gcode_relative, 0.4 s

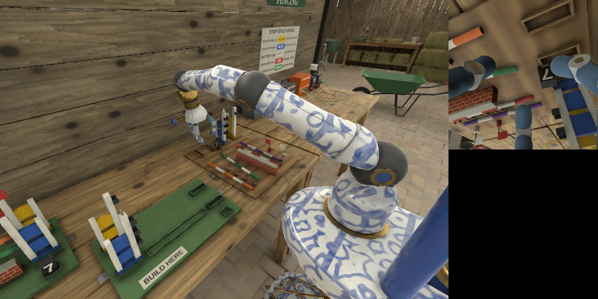R 662 20 974, -4 -26 -97, 61 -77 18, 59, tips 0 -37 147, 32 19 147, -32 19 147. Base. Camera 37 543 1407, 59 -61 -53, -72 -69 0

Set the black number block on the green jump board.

G91 G1 X13.3 Y-75.2 Z-23.6 A-4.1 B-3.7 C-10.4 S58.7
